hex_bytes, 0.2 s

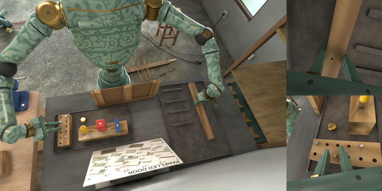R -376 865 200, 62 71 34, 48 0 -88, 22. L 481 893 388, -1 100 0, -98 -1 -19, 39. Base. Camera 961, 10 90 43, 99 -11 0

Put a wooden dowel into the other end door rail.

7A97F9859800800800CCF800800800800800800BB9800800800
